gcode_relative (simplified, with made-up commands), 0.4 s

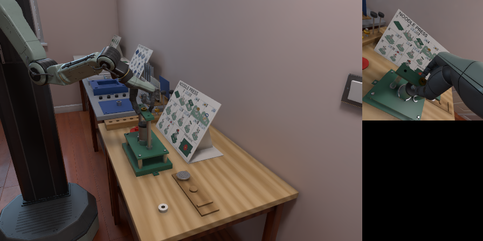R 441 526 996, 0 4 -100, -4 100 4, 18, tips 20 29 149, 20 79 150, 9 54 76, -13 52 67. Base. Camera 1431 277 1397, -84 36 -40, 38 93 3

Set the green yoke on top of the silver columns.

G91 G1 X-0.2 Y-0.6 Z-2.1 A-1.6 B0.2 C0.0 S2.5
